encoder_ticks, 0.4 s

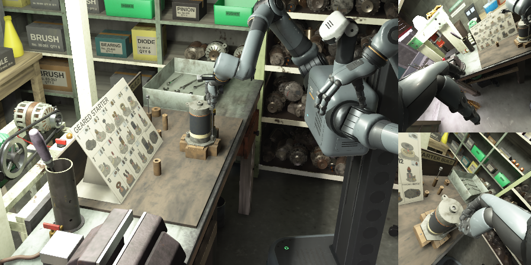R joints 140 41 -112 106 122 -100 152, 494 -74 1026, 0 -4 -100, 14 -99 4, 6, tips 17 37 123, 25 59 124, 6 60 124, -13 42 57. L joints -66 83 136 114 126 -115 25, 207 422 1249, 0 1 -100, -100 0 0, 96, tips 17 13 122, 29 -106 123, 6 -107 125, -18 -107 121. Torso joints 516. Base. Camera 676 1584 1848, -7 -87 -49, -100 8 -1
3646,2517,775,3258,3435,905,3780,6,17,37,123,25,59,124,6,60,124,-13,42,57,1302,2993,3598,3349,3476,738,2327,96,17,13,122,29,-106,123,6,-107,125,-18,-107,121,516,0,0,2048

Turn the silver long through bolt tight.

3646,2516,776,3257,3435,904,3779,15,17,32,124,25,64,124,6,65,124,-13,42,57,1302,2993,3598,3349,3476,738,2327,96,17,13,122,29,-106,123,6,-107,125,-18,-107,121,516,0,0,2048
